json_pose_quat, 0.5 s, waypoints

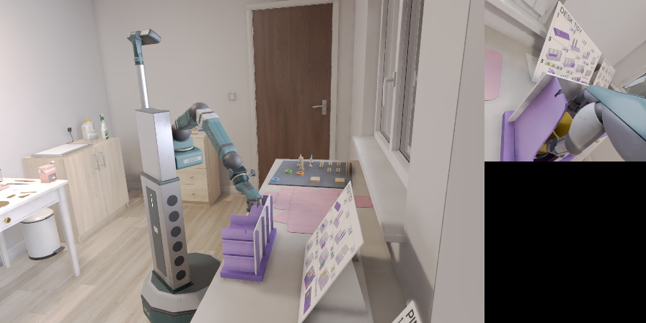R -46 -758 104, -1 -11 -99, -17 -98 11, 37, tips 15 9 125, 15 77 125, 6 45 63. Base. Camera -796 -1681 669, 58 77 -28, 79 -62 -5
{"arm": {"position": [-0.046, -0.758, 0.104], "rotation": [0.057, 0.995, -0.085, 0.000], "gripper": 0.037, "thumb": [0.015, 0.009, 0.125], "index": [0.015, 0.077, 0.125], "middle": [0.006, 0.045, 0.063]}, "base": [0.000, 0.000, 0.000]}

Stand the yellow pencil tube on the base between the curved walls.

{"arm": {"position": [-0.046, -0.758, 0.093], "gripper": 0.021, "thumb": [0.016, 0.026, 0.123], "index": [0.017, 0.062, 0.122], "middle": [0.006, 0.044, 0.063]}}
